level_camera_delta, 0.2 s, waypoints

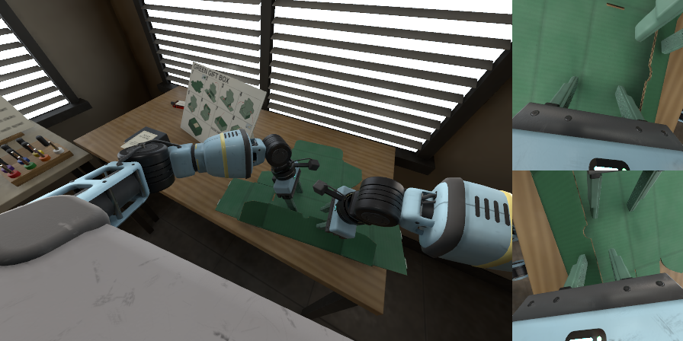R 193 483 252, -15 93 33, 36 -26 90, 41. L 135 519 339, 40 90 -15, -37 0 -93, 69. Base. Head 22 48. Camera 537, 0 74 67, 100 0 0

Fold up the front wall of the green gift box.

R503504505501500500499 L492491502500497502501 B500500500
